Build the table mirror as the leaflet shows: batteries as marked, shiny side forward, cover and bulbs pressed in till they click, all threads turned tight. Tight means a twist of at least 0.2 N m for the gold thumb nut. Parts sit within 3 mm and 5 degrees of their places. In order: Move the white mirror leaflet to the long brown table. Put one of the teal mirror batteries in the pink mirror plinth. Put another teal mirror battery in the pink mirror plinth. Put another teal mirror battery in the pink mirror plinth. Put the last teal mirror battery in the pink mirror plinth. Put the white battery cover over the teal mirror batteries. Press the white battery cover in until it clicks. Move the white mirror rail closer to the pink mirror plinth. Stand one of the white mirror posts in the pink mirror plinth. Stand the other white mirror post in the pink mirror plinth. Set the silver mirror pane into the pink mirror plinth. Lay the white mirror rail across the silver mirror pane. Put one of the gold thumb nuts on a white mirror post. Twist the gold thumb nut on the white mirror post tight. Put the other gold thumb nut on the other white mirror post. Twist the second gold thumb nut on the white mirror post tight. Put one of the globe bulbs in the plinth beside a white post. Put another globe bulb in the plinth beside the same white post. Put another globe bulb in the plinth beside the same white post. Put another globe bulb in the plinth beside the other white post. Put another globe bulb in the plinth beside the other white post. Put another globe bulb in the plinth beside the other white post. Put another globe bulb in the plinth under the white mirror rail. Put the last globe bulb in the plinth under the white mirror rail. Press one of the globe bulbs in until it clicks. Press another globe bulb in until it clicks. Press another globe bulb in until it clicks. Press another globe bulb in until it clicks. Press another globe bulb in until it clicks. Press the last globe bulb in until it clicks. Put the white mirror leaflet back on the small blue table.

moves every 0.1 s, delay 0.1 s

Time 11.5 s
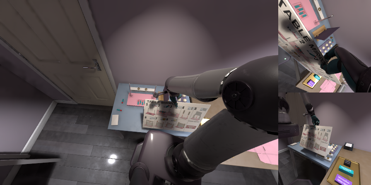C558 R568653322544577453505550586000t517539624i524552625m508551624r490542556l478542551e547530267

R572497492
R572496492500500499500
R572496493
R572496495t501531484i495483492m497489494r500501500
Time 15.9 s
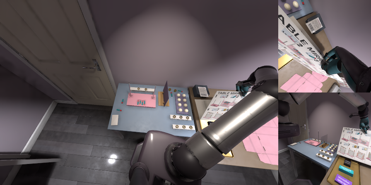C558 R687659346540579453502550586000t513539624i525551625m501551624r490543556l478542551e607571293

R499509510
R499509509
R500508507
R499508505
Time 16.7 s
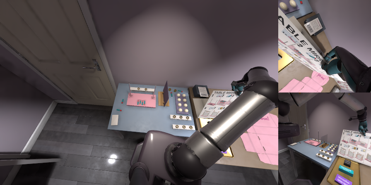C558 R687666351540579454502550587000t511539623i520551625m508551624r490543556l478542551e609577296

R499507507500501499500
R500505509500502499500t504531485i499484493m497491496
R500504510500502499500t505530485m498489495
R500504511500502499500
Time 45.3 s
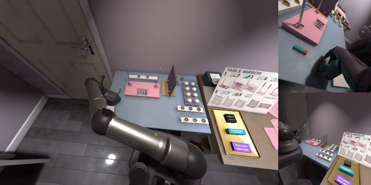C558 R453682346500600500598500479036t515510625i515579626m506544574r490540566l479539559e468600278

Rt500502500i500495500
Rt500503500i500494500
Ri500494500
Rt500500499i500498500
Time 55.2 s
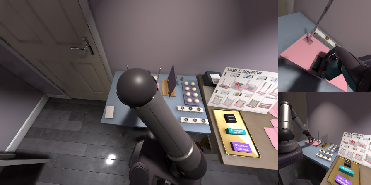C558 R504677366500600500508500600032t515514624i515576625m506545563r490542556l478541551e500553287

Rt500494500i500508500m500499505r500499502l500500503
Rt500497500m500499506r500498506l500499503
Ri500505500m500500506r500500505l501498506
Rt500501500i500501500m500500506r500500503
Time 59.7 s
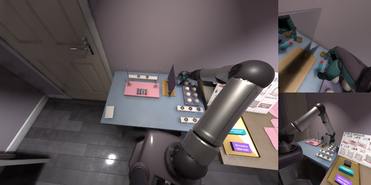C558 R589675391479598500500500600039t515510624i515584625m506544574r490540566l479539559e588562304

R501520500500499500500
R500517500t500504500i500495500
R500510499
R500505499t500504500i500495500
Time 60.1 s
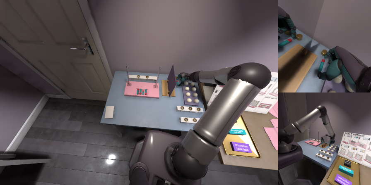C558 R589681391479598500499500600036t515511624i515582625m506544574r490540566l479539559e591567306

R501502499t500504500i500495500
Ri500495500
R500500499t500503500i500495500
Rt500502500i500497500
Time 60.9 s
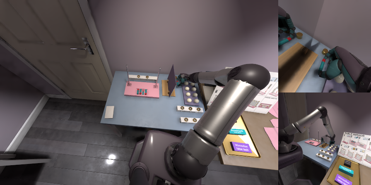C558 R589682391479598500499500600029t515516624i515576626m506544572r490540564l479539557e592567306

R495463499499501496500m500500497r500500497l501501498e469471496
R490447498498502492500i501485497m500500497l501501498e449458494
R485435496497503489500m500500497r500500497l501501498e430451490
R482426494497505486500m500500497l500500498
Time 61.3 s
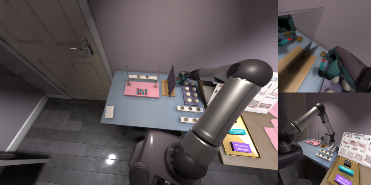C558 R587671391484599499501501600028t515516625i515575625m507544568r490540561l479540555e578555303

R480421489496506486500m500500497r500501497l500500498
R478420481496506488500
R473427471497506491500m500500497r500501498l500501498
R466437460498505494500
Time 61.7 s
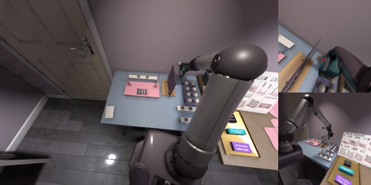C558 R581645387499600496507505600028t515516625i515575625m507544565r490541558l479540553e553540293

R457454452498504497500
R447471447499503499500m500501499r500501499l500501499
R439489449
R433505454500501501500
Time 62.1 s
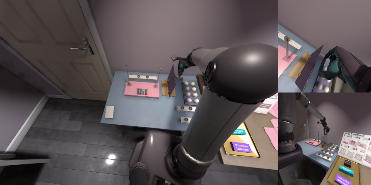C558 R567631372502600495512505599029t515516625i515575625m507545563r490541556l478542551e542531273

R430518462501501501500r500502499
R429529471501500501500
R430537481502499501500
R432545490502498501500
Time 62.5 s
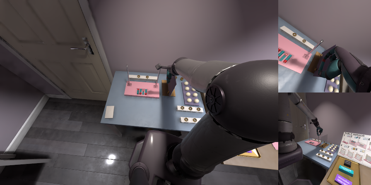C558 R544637361501600496513504599029t515516625i515575625m507545562r490543555l478542551e534530266

R435550498502498501500
R438554505502498501500
R444555510502498501500
R451554513502498501500
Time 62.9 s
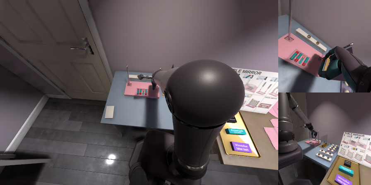C558 R522654361501600498511502599029t515516625i515575625m507545562r490543555l478542551e517538276

R463549512
R476542508
R488531504
R495517501
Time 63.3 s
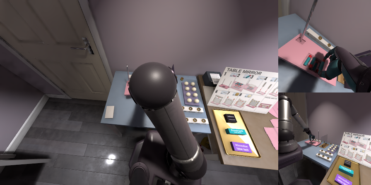C558 R510670364501600499509501600029t515516625i515575625m507545562r490543555l478542551e506548285

R499507499
hold
hold
R501499499501500500500
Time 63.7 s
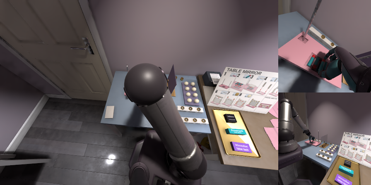C558 R510673365500600499509501600029t515516625i515575625m507545562r490543555l478542551e505549286

hold
hold
Rt500515497
hold
hold
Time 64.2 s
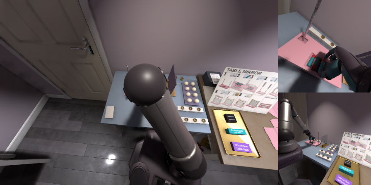C558 R510673365500600500509500600029t515516624i515575625m507545562r490543555l478542551e505549286

hold
R501499499
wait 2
R501503500
R501508500
R501510500
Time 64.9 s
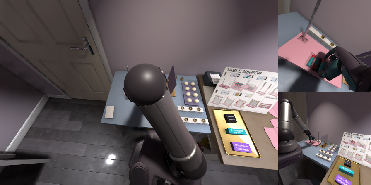C558 R510673365500600500509500600029t515516624i515575625m507545562r490543555l478542551e505550287

R500509499t500512498i501488498
R500505499t500504500i500496500
R500503499t500499500i500501500
Rt500497500i500503500
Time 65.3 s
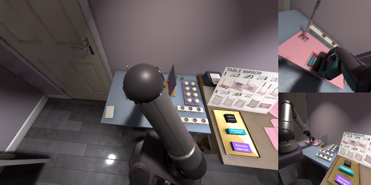C558 R510676365500600500509500600030t514515624i515576626m507545562r490543555l478542551e504551288

Rt500495500i500505500
Rt500494500i500508500m500499505r500498504l500498503
Rt500496500i500506500m500499506r500499503l500499503
Rm500501507r500498507l501498506
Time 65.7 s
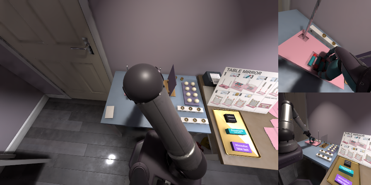C558 R510677365500600500509500600038t514510624i515583626m507544565r490542557l478541552e504552289

Rm500500506r500499503l501499503
R501495499t501500500m500500505r500497504
R501489499i500499500m500499504r500498503l500500502
R500483499r500499503
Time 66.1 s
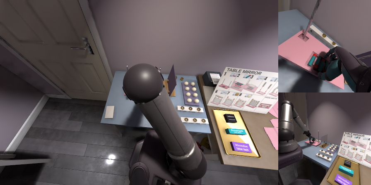C558 R510676365500600500509500600040t515509624i515584625m507544572r490540562l479540556e504551288

R500482498
R500485498r500501501l500500502
R501490499r500501501
hold
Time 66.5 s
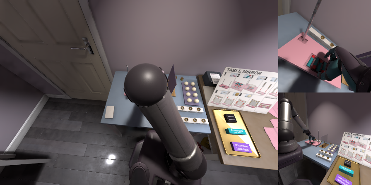C558 R510671365500600500509500600039t515509624i515584625m507544574r490540565l478540559e506548285

Rl501499501
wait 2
Ri500501500m500500501
Rt500495501i502507501m499501512
Rt500488501i505515501m498510532
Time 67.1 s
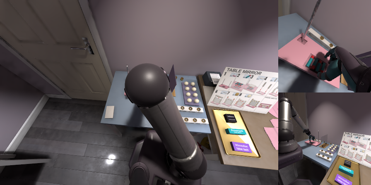C558 R510670365500600500509500600040t515509624i515584625m506544575r490540566l479539560e506548285

Rt500482499i506516500m499539547
Rt500484498i506514498m501559538
Ri505508498m502545518
Rm501526502
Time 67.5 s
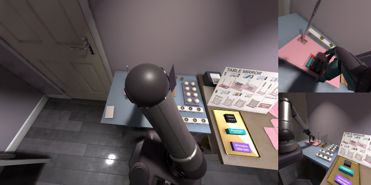C558 R510670365500600500509500600090t515490624i522603625m505589626r490540566l479539560e506548285

Rm500511499
hold
R494497496500494500500t500511501i500488501m500493500
R483492490500485499500m500488500
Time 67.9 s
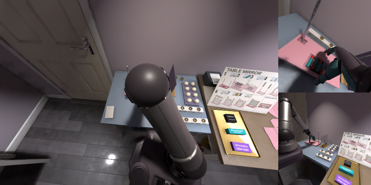C558 R510670365500600500509500600096t515488623i524606624m506605625r490540566l479539560e506548285

R468487481500474499500t500507501i500494500m500489500
R454484471500464499500t500505500i500497500
R443484464500458499500t500505500l500500499
R438485460500456499500t500503500m500499500
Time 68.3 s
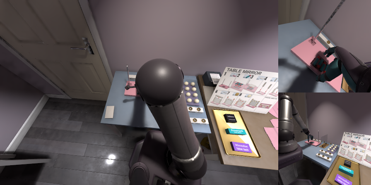C558 R499667359502600500479500598079t515499625i524594625m506593625r490540566l479539560e517541283

R436488458500456499500t500504500i500497500m500496500
R436491456499456500500t500499500i500499500m500499500
R436493455499456500500l500500501
R437495454498456501500
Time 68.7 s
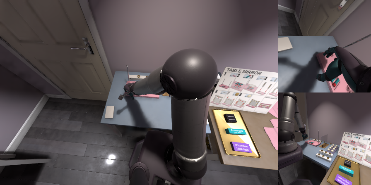C558 R478664345503600501435502576074t515502624i524592626m506591625r490540566l479539559e530539288

R437497453498456501500
R438500454498454502500
R443505458498455503500
R451511464499458504500
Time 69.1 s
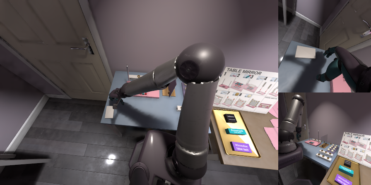C558 R457664330504600501406503534075t515501624i524592626m506592625r490540566l479539560e539548303

R464517474499467504500
R478523484499479503500
R490522492
R497515496499496501500
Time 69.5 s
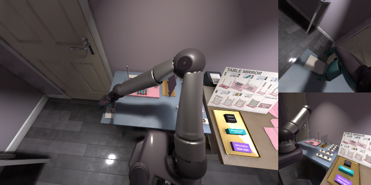C558 R446669322500600500400500499075t515501624i524592626m506592625r490540566l479539560e541563317

hold
hold
hold
hold
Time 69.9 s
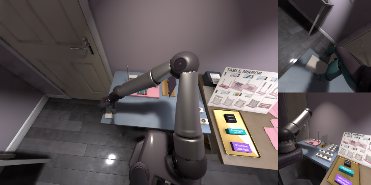C558 R445672321500600500400500497075t515501624i524592626m506592625r490540566l479539560e541565319

R500507498
R499515498501501500500
R499522498
R499522499
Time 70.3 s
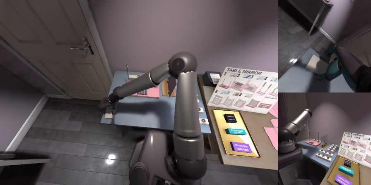C558 R445676321500600500400500498075t515501624i524592626m506592625r490540566l479539560e538566319

R500519499
R501514499500500500500t500505500i500496500m500495500
R501509499
Ri500496500m500495500
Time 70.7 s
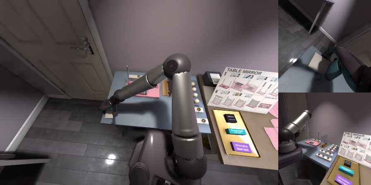C558 R445682321500600500400500498069t515505624i524589626m506588625r490540566l479539560e536569321

Rt500504500i500496500m500495500
Rt500504500i500496500m500495500
Rt500504500i500496500m500495500
Rt500504500i500495500m500495500
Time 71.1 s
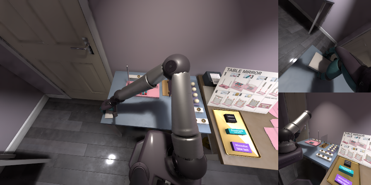C558 R445682321500600500400500498060t515509624i524585626m506583625r490540566l479539560e536569321

Rt500504500m500495500
Rt500499500i500495500m501500500
Rt500501500i500499500m500499500
Rt500513499i499495499m500494498r500500499l500500498
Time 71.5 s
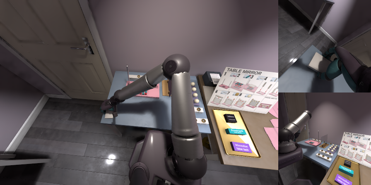C558 R445682321500600500400500498058t515508624i524581626m506581625r490540566l479539560e536569321

R501494499t501527496i499490498m500488497r500500497
R501483499t502534494i499485498m500484496l501500497
R507472503500505500500r500500497l501501497
R515465508501514500500t502534493i499483498m499483496r500500497
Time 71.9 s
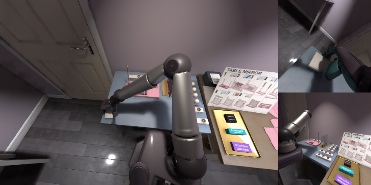C558 R445678321500600500400500499054t515511624i524580625m507580625r491540563l479539557e537566319

R529465517501525500500l501500498
R542469526501535499500r500500497l500500498
R552475534501543500500
R558481539501546500500r499500497l500500498
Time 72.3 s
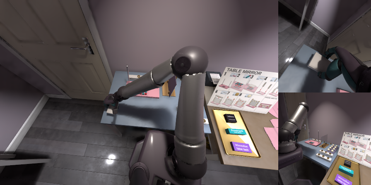C558 R457668329501600501405501533054t515511624i524580625m506580625r491540559l479540554e537548303

R560485542501547500500
R562488544501546500500t503533493r500501498l500501498
R562489544502545500500
R563490544502545500500
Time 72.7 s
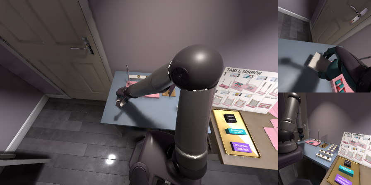C558 R477664343500600500435500576054t515511625i524580625m506580625r490541557l479540552e528539287

R563494543501545500500r499501499l500501499
R563499543500545500500
R558506540500543500500
R550515535500539500500r500502499
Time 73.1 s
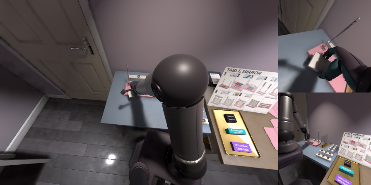C558 R497664357500600500480500598054t515511625i524580625m506580625r490542556l478541551e516540281

R537522526500531499500
R523527516500520499500
R512524508
hold
